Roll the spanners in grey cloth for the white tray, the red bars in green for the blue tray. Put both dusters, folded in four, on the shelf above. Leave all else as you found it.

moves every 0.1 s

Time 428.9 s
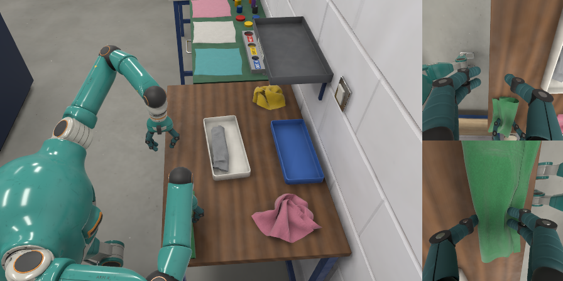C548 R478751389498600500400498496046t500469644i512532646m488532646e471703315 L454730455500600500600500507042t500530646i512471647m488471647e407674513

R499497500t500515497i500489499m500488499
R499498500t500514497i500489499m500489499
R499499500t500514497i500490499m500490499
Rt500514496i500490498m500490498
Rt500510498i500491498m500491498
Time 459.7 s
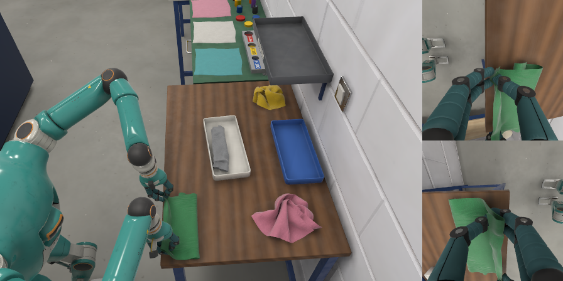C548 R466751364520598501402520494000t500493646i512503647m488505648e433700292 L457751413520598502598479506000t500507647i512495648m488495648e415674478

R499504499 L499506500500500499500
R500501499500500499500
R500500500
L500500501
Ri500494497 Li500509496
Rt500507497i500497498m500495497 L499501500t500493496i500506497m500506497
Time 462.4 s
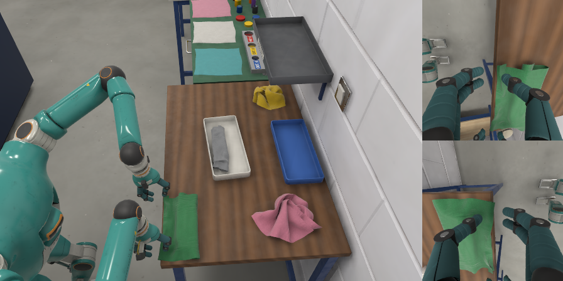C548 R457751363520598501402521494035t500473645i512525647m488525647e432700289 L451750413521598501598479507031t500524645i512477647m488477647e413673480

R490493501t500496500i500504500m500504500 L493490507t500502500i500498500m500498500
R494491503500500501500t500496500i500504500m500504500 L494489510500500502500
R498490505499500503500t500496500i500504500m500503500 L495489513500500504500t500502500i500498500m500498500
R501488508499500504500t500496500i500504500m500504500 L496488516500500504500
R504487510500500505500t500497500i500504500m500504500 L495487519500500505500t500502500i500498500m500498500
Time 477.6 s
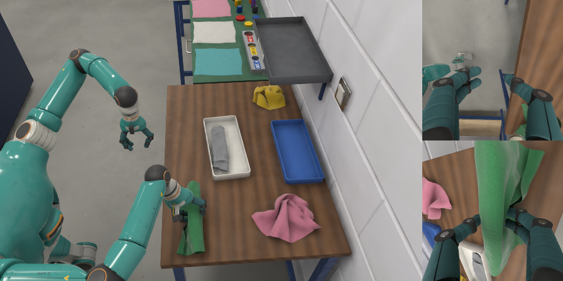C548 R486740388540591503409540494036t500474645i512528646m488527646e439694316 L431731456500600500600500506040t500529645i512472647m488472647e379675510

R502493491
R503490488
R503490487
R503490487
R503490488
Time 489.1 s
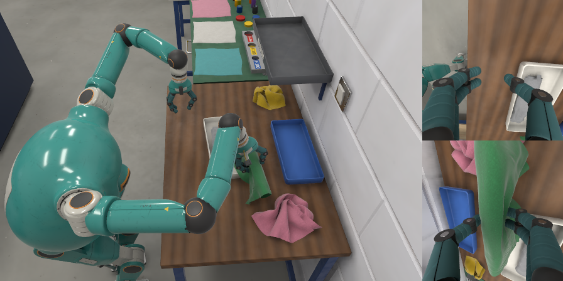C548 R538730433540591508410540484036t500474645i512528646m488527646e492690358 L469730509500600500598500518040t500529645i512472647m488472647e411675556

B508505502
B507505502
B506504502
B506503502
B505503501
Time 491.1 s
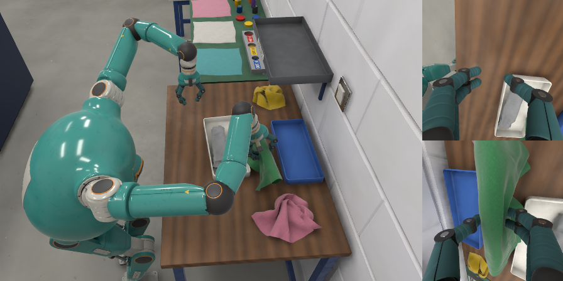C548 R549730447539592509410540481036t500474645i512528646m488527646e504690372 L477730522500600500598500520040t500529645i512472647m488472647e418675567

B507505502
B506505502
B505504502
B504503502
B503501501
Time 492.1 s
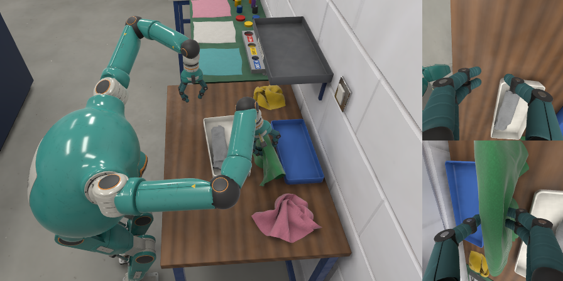C548 R552730452539591509411540481036t500474645i512528646m488527646e508690376 L479730526500600500598500521040t500529645i512472647m488472647e420675571

B505504501
B506504502
B507505502
B507505503
B508506503
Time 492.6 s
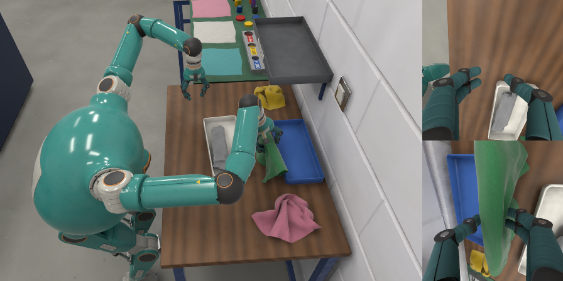C548 R554730456539592509411540480036t500474645i512528646m488527646e511690380 L482730530500600500598500522040t500529645i512472647m488472647e422675574

B509506503
B509506502
B508505502
B508505503
B507505503
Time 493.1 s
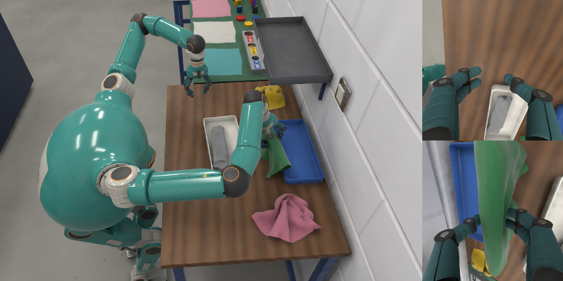C548 R558730461539592510411540479036t500474645i512528646m488527646e515690385 L484730534500600500597500523040t500529645i512472647m488472647e424675579

B506505502
B506504501
B505503501
B503502501
hold
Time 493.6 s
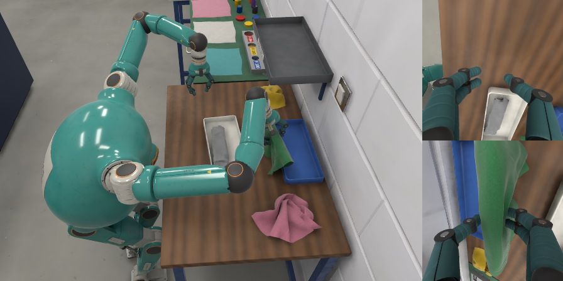C548 R560730465539592510411540479036t500474645i512528646m488527646e518690389 L486730538500600500597500524040t500529645i512472647m488472647e426675581

B501501501
B502501501
B504503501
B506504502
B507504502
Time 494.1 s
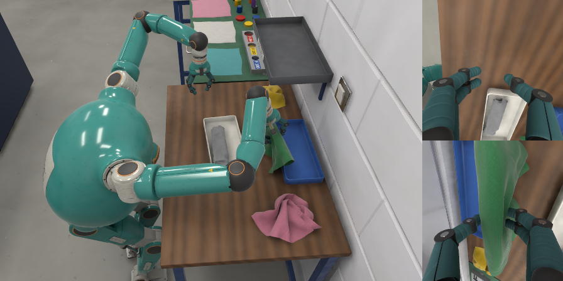C548 R561730467539591510411540478036t500474645i512528646m488527646e519690391 L487730539500600500597500524040t500529645i512472647m488472647e426675583

B506504502
B504503501
hold
hold
hold
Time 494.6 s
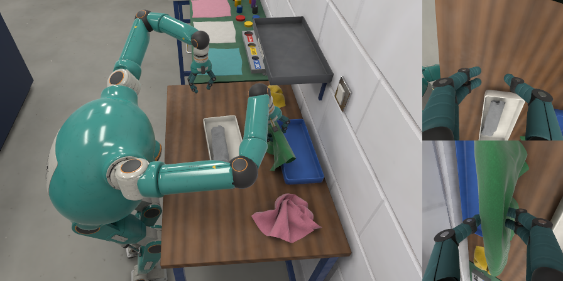C548 R563730470539592510411540478036t500474645i512528646m488527646e521690393 L488730541500600500597500524040t500529645i512472647m488472647e427675585

hold
hold
hold
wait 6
R505497500500502499500
R511496499500503499500
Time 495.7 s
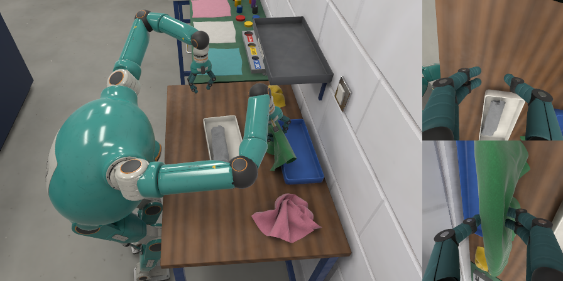C548 R564730470540591510411541479036t500474645i512528646m488527646e521690393 L488730541500600500597500524040t500529645i512472647m488472647e427675585

R515495499500504498500
R516495500500505498500
R517494500500506498500
R517495500499505497500
R517496500499505497500
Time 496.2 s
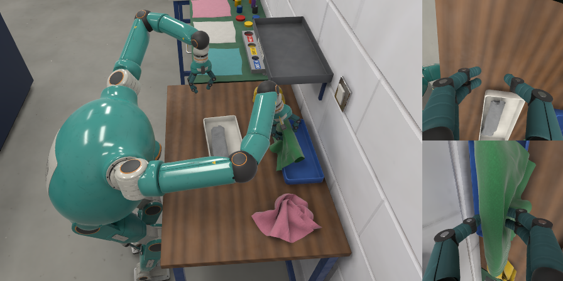C548 R574728469544590505411544487036t500474645i512528646m488527646e521689397 L488730541500600500597500524040t500529645i512472647m488472647e427675585

R517496500500505498500
R515497500500503498500
R513498500500502499500
R512498500501501499500
R513498500
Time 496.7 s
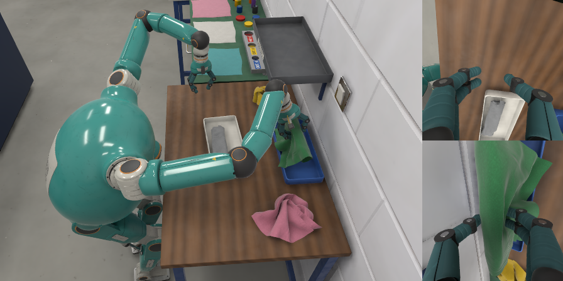C548 R582727469546589503412546492036t500474645i512528646m488527646e521689402 L488730541500600500597500524040t500529645i512472647m488472647e427675585

R513499501501501499500
R513500501
R513500501
R513499501500501499500
R512499501
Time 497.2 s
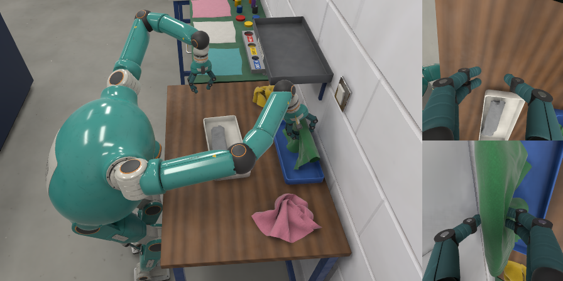C548 R589728469547588503412547493036t500474645i512528646m488527646e521690406 L488730541500600500597500524040t500529645i512472647m488472647e427675585

R510499501501501499500
R506499500
hold
hold
hold
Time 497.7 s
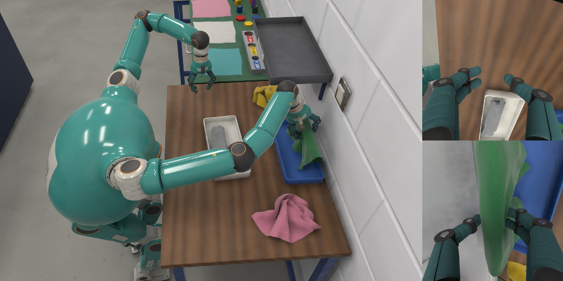C548 R591728469547588503412547494036t500474645i512528646m488527646e521691408 L488730541500600500597500524040t500529645i512472647m488472647e427675585

R500498500
hold
hold
hold
hold
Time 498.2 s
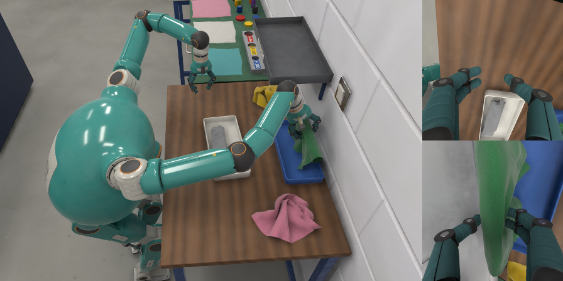C548 R591728469547588503412547494036t500474645i512528646m488527646e521691408 L488730541500600500597500524040t500529645i512472647m488472647e427675585

hold
hold
hold
hold
hold
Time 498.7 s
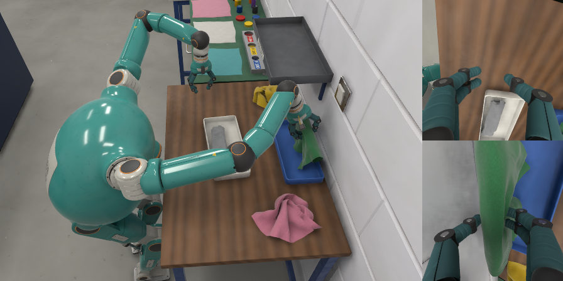C548 R591728469547588503412547494036t500474645i512528646m488527646e521691408 L488730541500600500597500524040t500529645i512472647m488472647e427675585

hold
hold
hold
hold
hold
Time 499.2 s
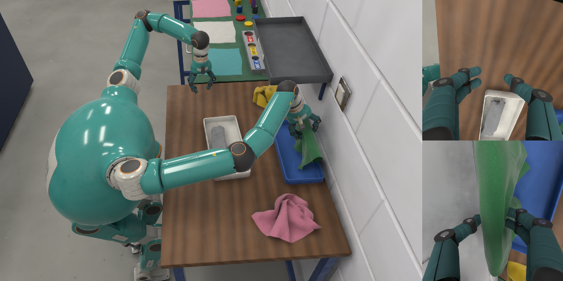C548 R591728469547588503412547494036t500474645i512528646m488527646e521691408 L488730541500600500597500524040t500529645i512472647m488472647e427675585

hold
hold
hold
hold
hold
R501499500500500497500
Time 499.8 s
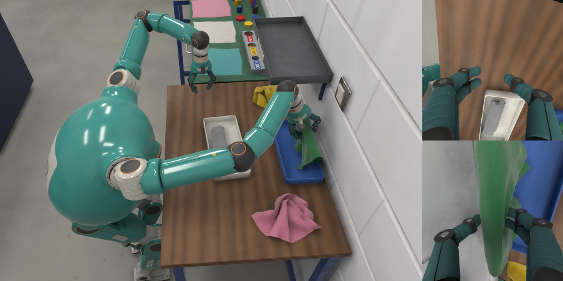C548 R591728469547588503412547494036t500474645i512528646m488527646e521691408 L488730541500600500597500524040t500529645i512472647m488472647e427675585

R502499500500500494500
R502499500500500493500
R503498501501500493500
R503499501501500493500
R503500500501500493500e500499491
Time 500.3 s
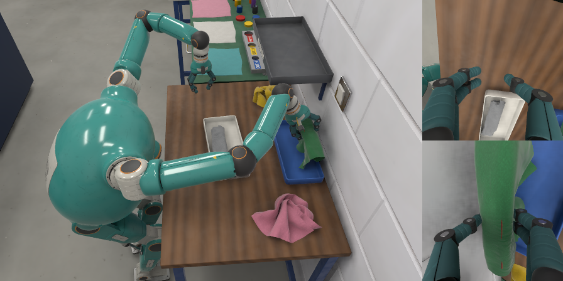C548 R593728470558582504419558495036t500474645i512528646m488527646e521692404 L488730541500600500597500524040t500529645i512472647m488472647e427675585

R503499500501500492500
R503498500501500492500
R502500501500500493500
R502499501500500494500
R501498500500499496500
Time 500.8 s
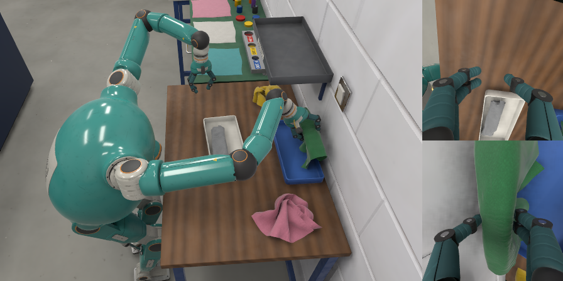C548 R595728470568573504427568495036t500474645i512528646m488528646e521692401 L488730541500600500597500524040t500529645i512472647m488472647e427675585

hold
hold
hold
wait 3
R499503501
R499506501
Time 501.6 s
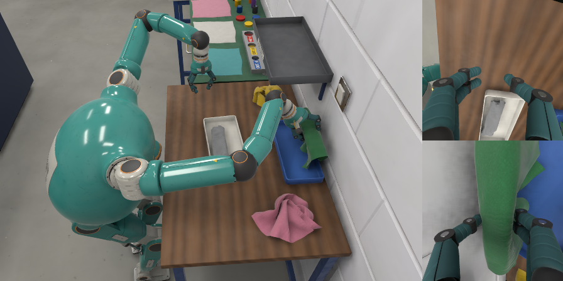C548 R596728470569572505428570495036t500474645i512528646m488528646e522692401 L488730541500600500597500524040t500529645i512472647m488472647e427675585

R499508500
R498507499
R496506499500501502500
R494505500500501504500
R492504500500500504500
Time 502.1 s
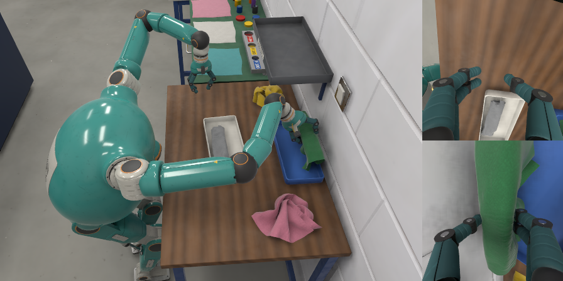C548 R595733470568573504427568495036t500474645i512528646m488528646e522694401 L488730541500600500597500524040t500529645i512472647m488472647e427675585

R492504499500500504500
R492504499500500505500
R492504500499500505500
R492504500499500505500
R492504500500500506500
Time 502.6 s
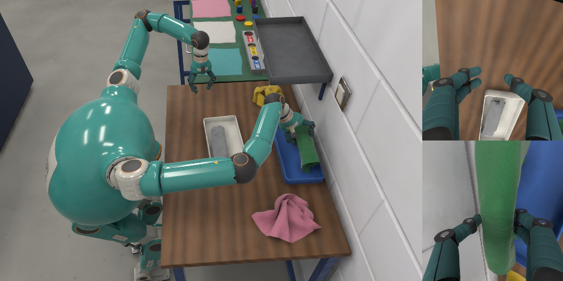C548 R590736470562579504421562495036t500474645i512528646m488528646e522695400 L488730541500600500597500524040t500529645i512472647m488472647e427675585

R492505500500500507500
R493505500499500507500
R494505500499500507500
R494506500499500507500
R494506500499500507500
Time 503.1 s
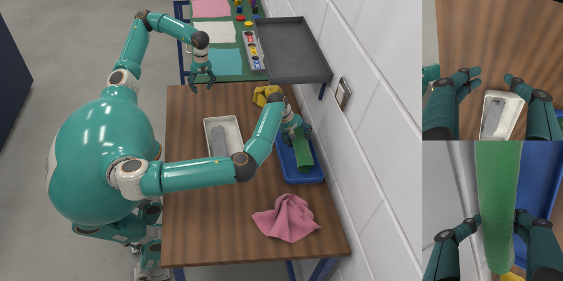C548 R586740470550587503414550494036t500474645i512528646m488527646e522696402 L488730541500600500597500524040t500529645i512472647m488472647e427675585

R494505500500500507500
R494505499500500508500t500521492
R495506499499500508500
R496505500499500507500
R496505500499500507500
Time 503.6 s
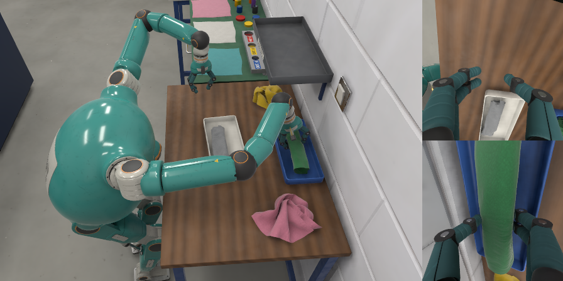C548 R583744470537593502407537494036t500474645i512528646m488527646e522697405 L488730541500600500597500524040t500529645i512472647m488472647e427675585

R497505500499500507500
R497505501500500508500
R497505500500500508500
R498505500499500507500
R498505500499500507500
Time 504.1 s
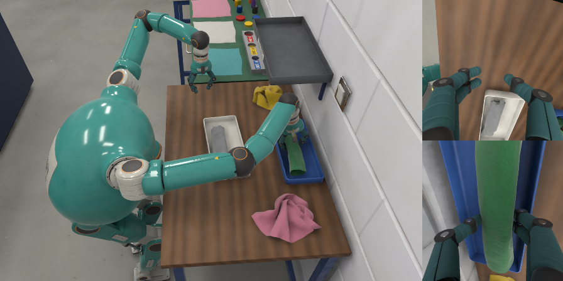C548 R582748470525597502403525493036t500474645i512528646m488527646e521699411 L488730541500600500597500524040t500529645i512472647m488472647e427675585

R498505500499500507500i500483495
R499505500499500507500
R499505500499500507500t500512496i500489498m500489498
R501505500500500507500i500490498
R501506500500500506500i500490498m500491498
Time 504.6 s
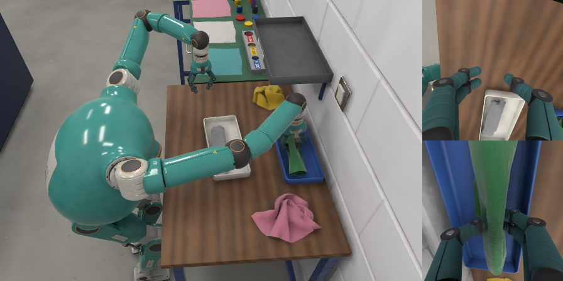C548 R581750470510599501401510493009t500488642i512515644m488513643e519699419 L488730541500600500597500524040t500529645i512472647m488472647e427675585

R500507500t500512495i500490497m500491497
R499507500499500501500t500514494i500490497m500491497
hold
Rm500492498
R500507500m500492498
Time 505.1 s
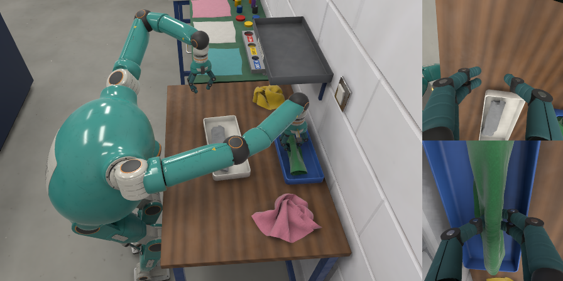C548 R580750470508600501401508493008t500487643i512512643m488511643e519699422 L488730541500600500597500524040t500529645i512472647m488472647e427675585

Ri500491498
Rt500515493
Ri500490497m500491497
Rt500516493
Rt500515494i500491497m500492497
